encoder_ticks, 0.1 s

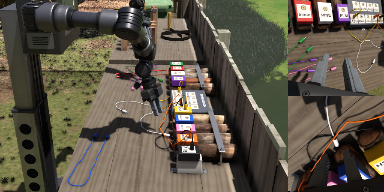R joints 92 14 -132 97 -54 -21 -162, 555 -197 965, 31 -14 -94, 43 90 1, 27. L joints 83 79 -84 116 -58 6 -68, 476 403 1146, 34 -41 -85, -32 -90 31, 27. Torso joints 916. Base. Camera 589 -1634 1701, -6 91 -42, 100 7 0
3096,2204,545,3147,1431,1804,208,27,2995,2951,1088,3368,1383,2116,1280,27,916,0,0,2048

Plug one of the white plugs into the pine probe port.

3086,2203,543,3145,1438,1799,204,20,2995,2951,1088,3368,1383,2116,1280,27,916,0,0,2048
